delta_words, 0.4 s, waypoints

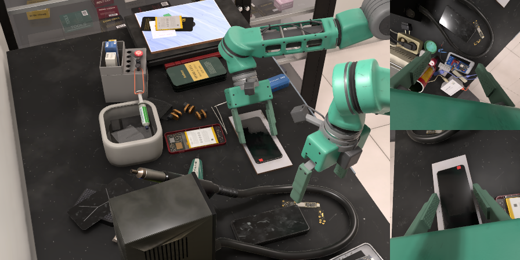R 149 1024 979, 22 72 -65, -95 0 -32, 77. L 222 805 648, -10 99 2, 82 7 57, 104. Base. Camera 1807, -1 71 70, 100 2 0

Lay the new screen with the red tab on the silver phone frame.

R left 4 up 50 away 12 tipaway 0 L right 0 B500500500
